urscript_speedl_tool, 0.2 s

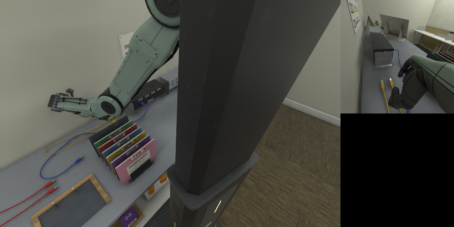R -401 665 715, -1 91 42, 99 -3 10, 21, tips 22 28 129, 23 85 131, 8 52 89, -13 48 80. Base. Camera 1552, 0 67 74, 100 0 0

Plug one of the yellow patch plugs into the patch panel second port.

speedl(in_tool([-0.013, -0.002, 0.029, 0.00, 0.00, 0.00]), a=5)
rq_move(208)
set_thumb([0.000, 0.000, 0.000])
set_index([0.000, 0.000, 0.000])
set_middle([0.000, 0.000, 0.000])
set_ring([0.000, 0.000, 0.000])
set_base([0.000, 0.000, 0.00])
